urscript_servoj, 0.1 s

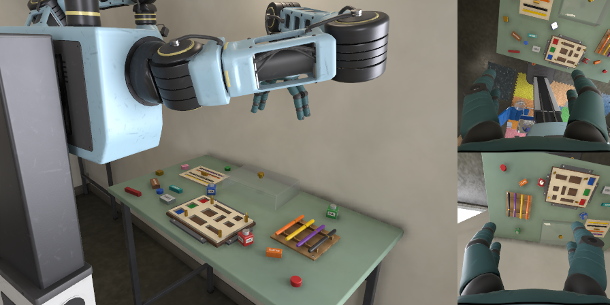R joints 112 64 -95 117 -77 99 145, 452 -264 366, 1 -1 -100, 3 100 -1, 112, tips 19 -66 131, 19 66 131, -19 66 131, -19 -66 131. L joints 130 51 -97 122 -59 96 -14, 389 137 440, 3 0 -100, 8 -100 0, 112, tips 19 66 131, 19 -66 131, -19 -66 131, -19 66 131. Torso joints 781. Base. Camera -303 -627 557, 77 53 -35, 57 -82 0
servoj([1.9618, 1.1162, -1.6538, 2.0354, -1.3463, 1.7224, 2.5228]) # right
rq_move(0) # right
set_thumb([0.019, -0.066, 0.131]) # right
set_index([0.019, 0.066, 0.131]) # right
set_middle([-0.019, 0.066, 0.131]) # right
set_ring([-0.019, -0.066, 0.131]) # right
servoj([2.2631, 0.8868, -1.6848, 2.1263, -1.0272, 1.6752, -0.2457]) # left
rq_move(0) # left
set_thumb([0.019, 0.066, 0.131]) # left
set_index([0.019, -0.066, 0.131]) # left
set_middle([-0.019, -0.066, 0.131]) # left
set_ring([-0.019, 0.066, 0.131]) # left
set_torso([0.781])
set_base([0.000, 0.000, 0.0000])

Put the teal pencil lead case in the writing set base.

servoj([1.9374, 1.0380, -1.6665, 1.9533, -1.3523, 1.7164, 2.4887]) # right
servoj([2.2336, 0.8604, -1.7023, 2.0679, -1.0448, 1.6816, -0.3019]) # left
set_base([0.041, -0.012, -0.0533])
